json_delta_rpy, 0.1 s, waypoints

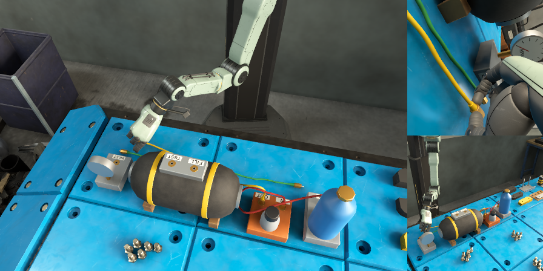R 484 -503 815, -17 -52 -84, 92 -40 6, 2, tips 20 41 127, 27 70 131, 8 54 76, -14 51 68. Base. Camera 1201 -238 1790, -60 -1 -80, 2 100 -3

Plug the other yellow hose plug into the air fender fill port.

{"arm": {"position": {"x": -1.8, "y": 0.0, "z": 4.9}, "rotation": {"roll": 0.3, "pitch": -2.9, "yaw": -3.7}, "grip": 0.00, "thumb": {"thumb_x": 3.4, "thumb_y": 6.4, "thumb_z": -1.4}, "index": {"index_x": -1.1, "index_y": -8.0, "index_z": -4.5}, "ring": {"ring_x": 0.0, "ring_y": 1.8, "ring_z": -1.6}}, "base": {"forward": -0.1, "left": 0.0, "turn_left": 0.0}}
